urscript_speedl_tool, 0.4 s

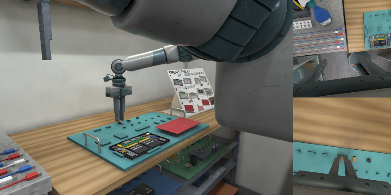R -134 305 976, 0 100 -1, 69 1 72, 18. L -270 -4 411, 0 100 0, 66 0 75, 128. Base. Camera 345, 0 20 98, 100 0 0

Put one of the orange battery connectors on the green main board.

speedl(in_tool([0.000, 0.000, 0.011, 0.00, 0.00, 0.00]), a=5) # right
rq_move(219) # right
speedl(in_tool([0.000, 0.000, 0.000, 0.00, 0.00, 0.00]), a=5) # left
rq_move(0) # left
set_base([0.000, 0.000, 0.000])
